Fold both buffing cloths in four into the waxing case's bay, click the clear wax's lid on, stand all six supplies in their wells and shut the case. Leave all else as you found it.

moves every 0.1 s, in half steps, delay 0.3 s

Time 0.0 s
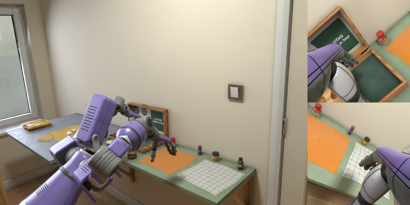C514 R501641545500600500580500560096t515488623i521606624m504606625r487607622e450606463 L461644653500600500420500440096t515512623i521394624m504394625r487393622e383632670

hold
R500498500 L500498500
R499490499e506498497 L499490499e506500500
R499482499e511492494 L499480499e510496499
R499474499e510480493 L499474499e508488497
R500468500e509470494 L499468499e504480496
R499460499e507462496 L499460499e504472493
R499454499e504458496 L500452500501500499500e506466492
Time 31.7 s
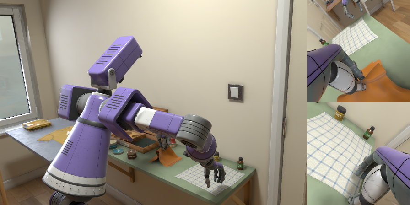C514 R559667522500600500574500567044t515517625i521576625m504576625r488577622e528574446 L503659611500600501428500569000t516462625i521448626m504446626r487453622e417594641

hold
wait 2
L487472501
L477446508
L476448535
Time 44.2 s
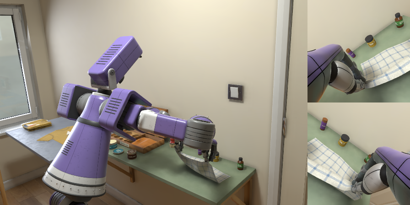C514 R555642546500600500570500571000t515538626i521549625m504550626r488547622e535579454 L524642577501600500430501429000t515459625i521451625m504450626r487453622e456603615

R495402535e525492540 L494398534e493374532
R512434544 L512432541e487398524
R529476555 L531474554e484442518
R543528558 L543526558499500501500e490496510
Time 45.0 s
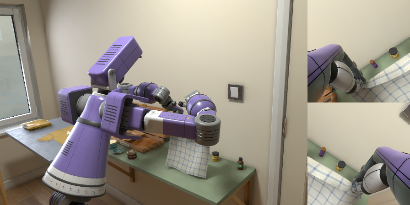C514 R560624566499600500569501572000t515539626i521549625m504550626r488547622e544584473 L528624596500600500431500428000t515459625i521451625m504450626r487453622e452576626

R546590544 L545590546
R539578537 L538578539
R529560527e501520533 L528560529
R517536514 L514534514
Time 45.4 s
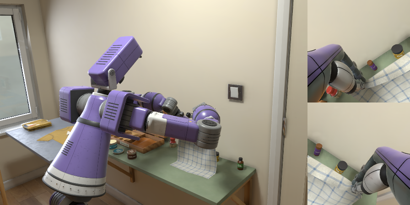C514 R569642576499600499569501572000t515539626i521549625m504550626r488547622e545592483 L538642606499600500431500428000t515459625i521451625m504450626r487453622e454587624

hold
L501502499
hold
hold
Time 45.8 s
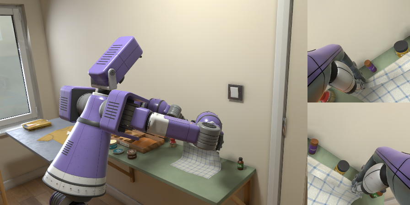C514 R573650580499600500569500572000t515539626i521549625m504550626r488547622e546595488 L542650610500600501431500428000t515459625i521451625m504450626r487453622e455591621

hold
hold
R482506481 L480508480500498500500
R464514463500498500500 L461516460e489508508
R452524451500496500500 L448524447500496500500e486514508
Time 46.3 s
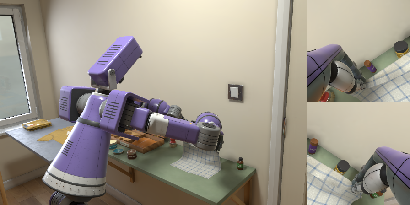C514 R573650580500600500569500572000t515539626i521549625m504550626r488547622e546595487 L542650610500600501431501428000t515459625i521451625m504450626r487453622e455592621

R450532449 L445532444e487520504
R452542451500498500500 L450544449499496501500e490530498
R457552453500496500500 L454552450e493534493
R462560459 L459560456500498500500e493538487
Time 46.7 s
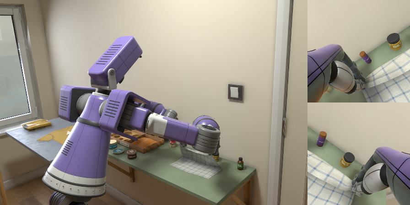C514 R565655571500600500568500573000t515539626i521549625m504550626r488547622e543595478 L532655600500600501432501426000t515459625i521451625m504450626r487453622e452595623

R466564466 L466564463500498500500e493540484
R476564476 L473562473e496538484
R485554484499498501500 L483554483e496530487
R493530493 L493530493
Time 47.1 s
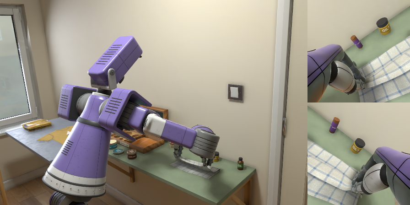C514 R556667562501600500567499575000t515539626i521549625m504550626r488547622e540596471 L523667591501600500434501425000t515459625i521451625m504450626r487453622e450603621

R497510497 L497512497
hold
hold
hold
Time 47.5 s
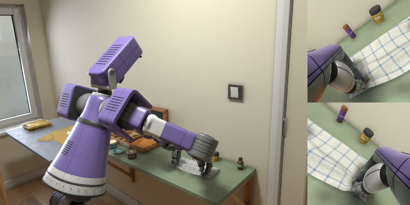C514 R554674560500600500566500575000t515539626i521549625m504550626r488547622e539599470 L521675588500600500434500425000t515459625i521451625m504450626r487453622e450607619

Rt501514495i500495498m500497498r499503500 Lt501490496i500504498m500502498r500497500
Rt500500498i501508501m500509499r499511501 Lt500503499i500492501m500491500r499489501
Rt500485499i500520502m500520500r499522502 Lt500519500i501478501m500478501r499478502
Rt500479499i500526500m500525501r500522500 Lt500525501i500476501m501476500r500478500
Rt500481499i500521498m500517499r501514499 Lt500519500i500481499r501486499
Rm500508499r501509498 Lr501491498
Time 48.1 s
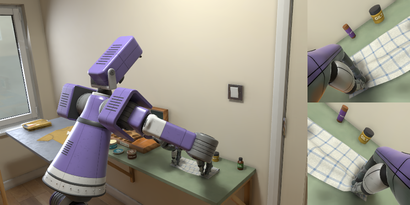C514 R554674559500600500566500575001t514537625i521551626m504555625r487554622e539599470 L521675588500600500434500425000t515460624i521447625m503445626r487446622e450607619

Rr501506499 Lr500494499
Rt500499500 Lt500501500i500499500
Rr500502500 Lr500498500
hold
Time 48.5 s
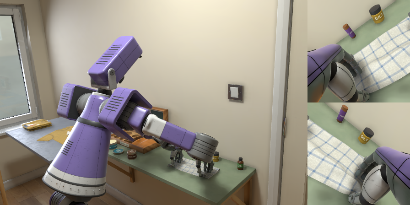C514 R554674559500600500566500575043t515518624i521576625m504576625r487574622e539599470 L521675588500600500434500425043t515482624i521424625m504424625r488426622e450607619

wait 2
L500498500
hold
R499484499 L499484499
R494460494 L496460493500502500500
R494432491 L500452492500512500500
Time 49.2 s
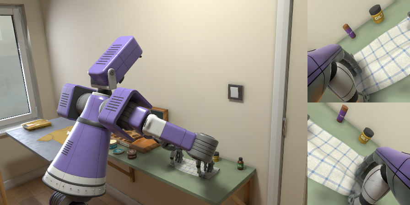C514 R554674559500600500566500575045t515517624i521577625m504576625r488576621e539599470 L521674588500600500434500425044t515483624i521424625m504424625r487423621e450607619

R499414493 L507466493500524500500
R516410485500500500500 L516480496500532500500e497472517
R534426466500502500500 L517490497500536500500
R553446448500504500500 L518494499500536500500
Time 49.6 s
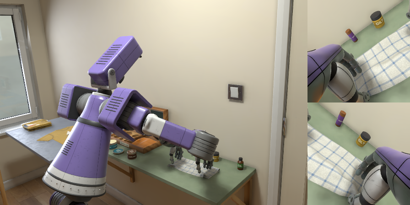C514 R553664558500600500566500575045t515517624i521577625m504576625r488576621e539593466 L521667587500600500429500429044t515483624i521424625m504424625r487423621e449603621

R563476436501504501500 L516496496500536500500
R563496436501506501500 L518496496500536500500
R551508450 L518498496500536500500
R534508466 L517498497500536500500e498480510
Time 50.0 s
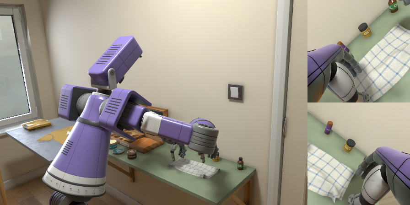C514 R561650550500600500567500574045t515517624i521577625m504576625r488576621e536583457 L525665586500600500414500450044t515483624i521424625m504424625r487423621e448598624

R514506486 L518498499499534499500e500478508
L517500497499536501500
L517500497499536501500
R500500500 L518500496500534500500
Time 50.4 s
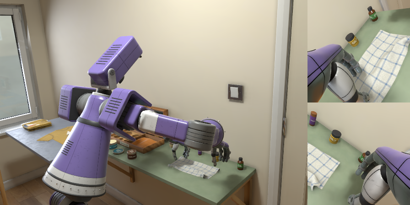C514 R571651541500600501569500572045t515517624i521577625m504576625r488576621e534580453 L528664586500600501403500474044t515483624i521424625m504424625r487423621e448595626

L517500497500534500500
L517500497500536500500
L517500497499536499500
L517500497499536499500e517474492
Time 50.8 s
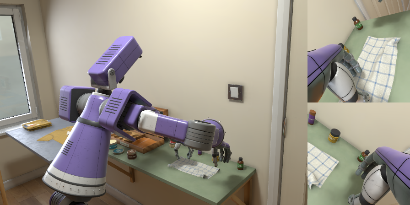C514 R571651541500600501569500572045t515517624i521577625m504576625r488576621e534580454 L532664585500600501400500500044t515483624i521424625m504424625r487423621e449591626

L517500497500536500500e521476488
L520498497500536500500
L517500497500536500500
L517500497500536500500
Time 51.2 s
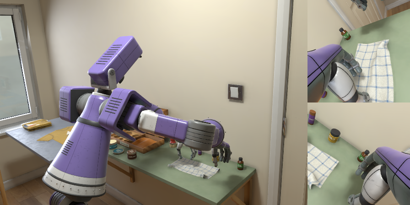C514 R571651541500600501569500572045t515517624i521577625m504576625r488576621e534580454 L536664584500600500404500527044t515483624i521424625m504424625r487423621e453586624

L517502497500536500500
L516504496500532500500
L513508496500528500500
L509508497500520500500
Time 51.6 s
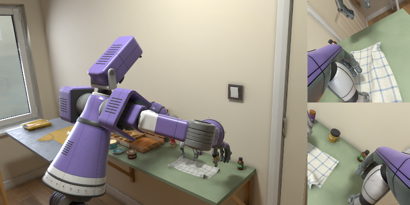C514 R571651541500600501569500572045t515517624i521577625m504576625r488576621e534580454 L540664584500600500414500551044t515483624i521424625m504424625r487423621e456590621

hold
hold
hold
L497526494501502499500
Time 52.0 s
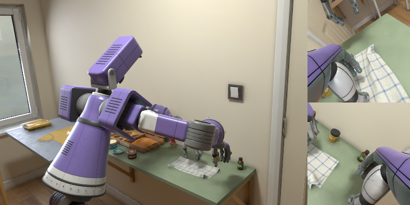C514 R571651541500600501569500572045t515517624i521577625m504576625r488576621e534580454 L542666583500600500424500565044t515483624i521424625m504424625r487423621e457595617

L493548490
L494556491500502500500e503530483
L499544499
L499528499
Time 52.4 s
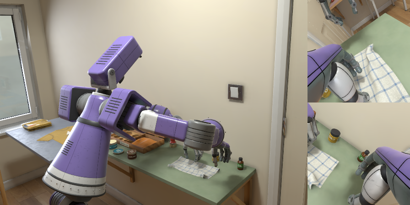C514 R571651541500600501569500572045t515517624i521577625m504576625r488576621e534580454 L542669582500600500425500566044t515483624i521424625m504424625r487423621e457598616

hold
hold
hold
L500506500500500500500t500495500i500504500m500505500r500505500
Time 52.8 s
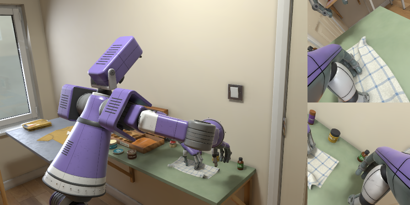C514 R571651541500600501569500572045t515517624i521577625m504576625r488576621e534580453 L541676582501600500425500567044t515483624i521424625m504424625r487423621e458602614

hold
Lr500505500
Lt501495500i500504500m500505500r500505500
hold
Lt501495500i500504500m500505500r500505500
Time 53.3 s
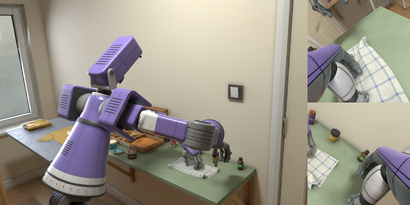C514 R571651541500600501569500572045t515517624i521577625m504576625r488576621e534580453 L542677582501600500425501567038t514481624i521427625m504428625r487428621e458602614

Lt500495500i500504500m500505500r500505500
Lt500495500i500504500m500505500
Lt500494500i500504500m500505500r500505500
Lt501494500i500504500m500505500r500505500
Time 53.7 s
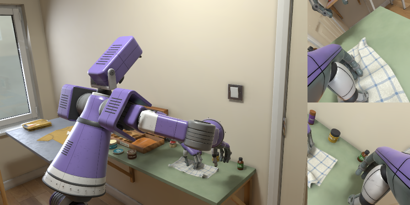C514 R571651541500600501569500572045t515517624i521577625m504576625r488576621e534580453 L542676582501600500425501567031t515478625i521431625m504434625r487434621e458602614

Lt501493500i500504500m500505500r500505500
Lt501493500i500504500m500505500r500505500
Lt501493499i500505500m500505500r500505500
Li500505500m500505500r500505500
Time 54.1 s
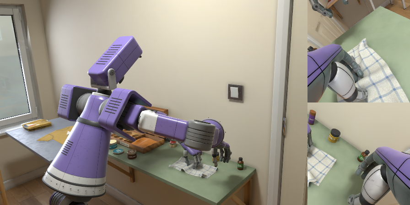C514 R571651541500600501569500572045t515517624i521577625m504576625r488576621e534580454 L542676582501600500425500567022t514474625i521435625m504439625r487440621e458602614

Lt500499500i500505500m500505500r500505500
Li500505500m500505500r500505500
Li500505500m500505500r500505500
L497506503t500501500i500505500m500505500r500505500
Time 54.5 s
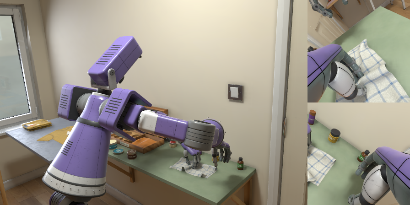C514 R571651540500600501569500572045t515517624i521577625m504576625r488576621e534580453 L542676581501600500425501567010t515468624i521441625m504445625r487446622e458602614

Li500506500m500506500
L497506503i500506499
L497498503i500507498
L497488503t500493499i500503499m500501499
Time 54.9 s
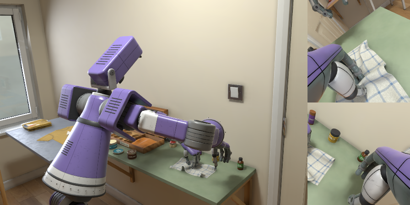C514 R571651541500600501569500572045t515517624i521577625m504576625r488576621e534580453 L542676581501600500425501567007t515470625i521446626m504450626r487452622e458602614

L499468501t501489498i499503499m500502498
L500452500t501486496i499505498m500503498
L500442500t501487497m500504498
L500442500t501488497e498460518
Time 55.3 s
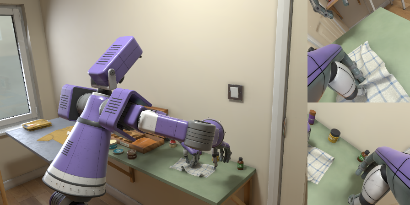C514 R571651541500600501569500572045t515517624i521577625m504576625r488576621e534580454 L541673582501600500425500567001t515467624i521450625m504452626r487453622e457600615

L500448500i499507498m500505498e500462514
L500458500e498472510
L500476500t501488496i499508497e500486506
Li500508497e501496501
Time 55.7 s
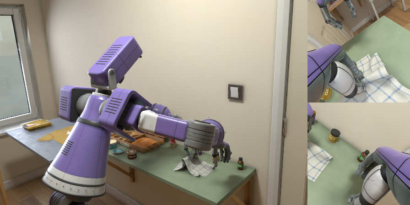C514 R571651541500600501569500572045t515517624i521577625m504576625r488576621e534580453 L541661582501600500425500567000t515465624i521450625m504452626r487453622e457592619

Lt502487496
hold
hold
hold
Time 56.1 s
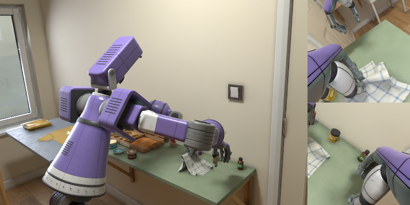C514 R571651541500600501569500572045t515517624i521577625m504576625r488576621e534580453 L541658582501600500425500567000t515466625i522451625m503453626r487453622e457590620

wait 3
L496470496
L489440494
L476432510500502500500
L461444529e463462539
L451460548499504501500e451470545
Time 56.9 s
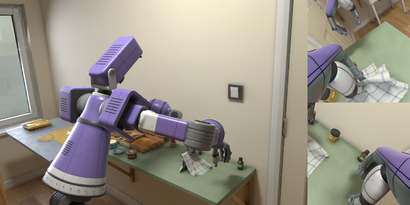C514 R571651541500600501569500572045t515517624i521577625m504576625r488576621e534580453 L540652581501600500425500567000t515466625i522451625m503453626r487453622e456586622

L450474555
L453482552499504501500
L460486545
L477494525
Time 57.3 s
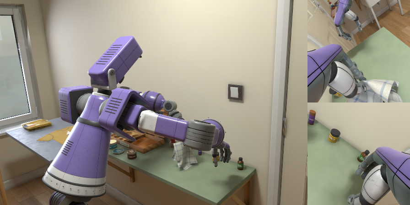C514 R571651541500600501569500572045t515517624i521577625m504576625r488576621e534580453 L531643590501600500427501568000t515466625i522451625m503453626r487453622e446580631

L491498508
hold
hold
hold
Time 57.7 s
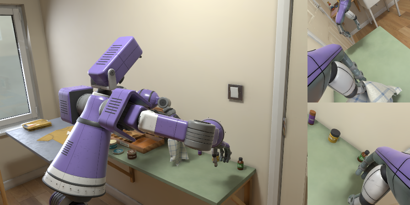C514 R571651541500600501569500572045t515517624i521577625m504576625r488576621e534580453 L525641596501600500428501569000t515466625i522451625m503453626r487453622e440579635

B500502500
B501507500
B502513500
B503518500
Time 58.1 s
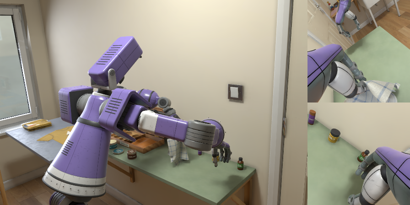C514 R571651541500600501569500572045t515517624i521577625m504576625r488576621e534580454 L525641596500600500428500569000t515466625i522451625m503453626r487453622e440579635

B504524500
B505528500
B505532500
B505534500
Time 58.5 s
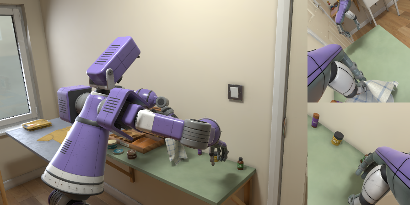C514 R566651547500600501569500572045t515517624i521577625m504576625r488576621e530580460 L521641602500600500428500569000t515466625i522451625m503453626r487453622e435579641

B505536500
B506536500
B506535500
B506532500
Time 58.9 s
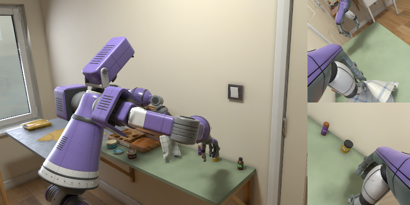C514 R557651558500600501569500572045t515517624i521577625m504576625r488576621e521580471 L512641613500600500428500569000t515466625i522451625m503453626r487453622e427579652

B505530500
B504526500
B503520500
B502515500
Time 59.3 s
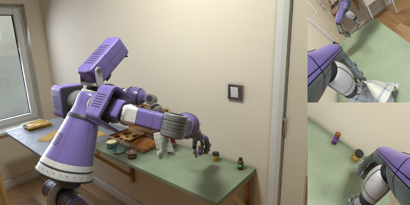C514 R549651570500600501569500572045t515517624i521577625m504576625r488576621e512580483 L504641625500600500428501569000t515466625i522451625m503453626r487453622e418579664

B501509500
hold
hold
hold
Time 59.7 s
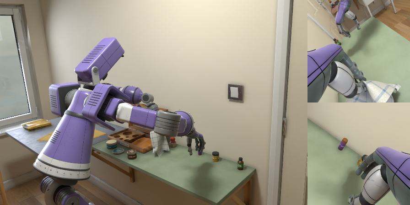C514 R545651575500600500569500572045t515517624i521577625m504576625r488576621e508580488 L499641631500600500428501569000t515466625i522451625m503453626r487453622e414579669

hold
hold
hold
hold
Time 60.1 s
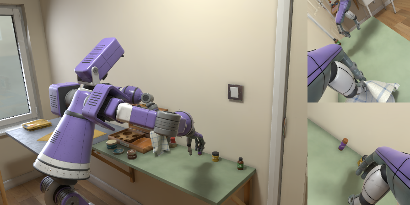C514 R545651575500600501569500572045t515517624i521577625m504576625r488576621e508580488 L499641630500600500428500569000t515466625i522451625m503453626r487453622e414579669

hold
hold
hold
hold
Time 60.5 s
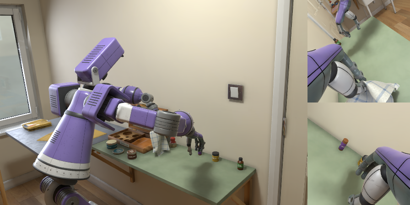C514 R545651575500600501569500572045t515517624i521577625m504576625r488576621e508580488 L499641630500600500428500569000t515466625i522451625m503453626r487453622e414579669

hold
hold
hold
L486514525
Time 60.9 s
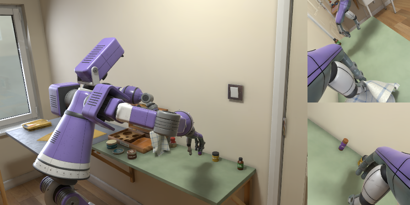C514 R545651575500600501569500572045t515517624i521577625m504576625r488576621e508580488 L499641630500600500428501569000t515466625i522451625m503453626r487453622e414579669

L471528551
L464538566
L462538567
L457538567e455518516
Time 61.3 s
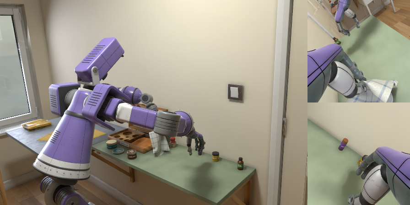C514 R545651575500600501569500572045t515517624i521577625m504576625r488576621e508580488 L496644635500600500428500569000t515466625i522451625m503453626r487453622e410582671

L453536566501500501500
L447534566
L443532562
L441528557
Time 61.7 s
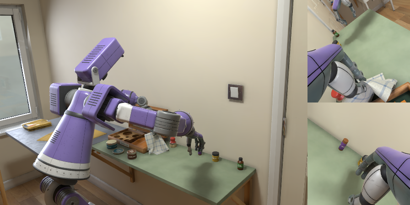C514 R545651575500600501569500572045t515517624i521577625m504576625r488576621e508580488 L487652650500600500428500569000t515466625i522451625m503453626r487453622e400586674

L444524555e452508508
L446524553e456504507
L450524549e463506505
L454530542
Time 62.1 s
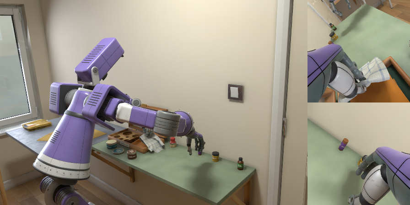C514 R545651575500600501569500572045t515517624i521577625m504576625r488576621e508580488 L475658662500600500428500569000t515466625i522451625m503453626r487453622e389590677

L463530536
L469534531
L476534524
L487520513
